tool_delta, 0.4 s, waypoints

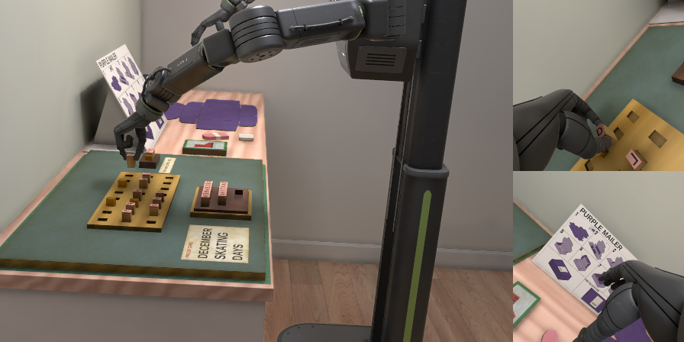R -126 243 2007, 0 100 0, -100 0 0, 81, tips 13 -10 103, 18 89 104, 3 90 105, -11 90 102, -24 88 86. L -273 451 1497, 5 100 -2, 99 -6 -16, 5, tips 13 -27 104, 13 -53 105, 6 -36 56, -8 -34 51, -18 -33 46. Base. Camera 1343, 2 30 95, 100 -6 0

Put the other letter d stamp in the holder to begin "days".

R500500500 L496576495472482597495t501489497i502510497m500500498r500500498l500500498 B500500500
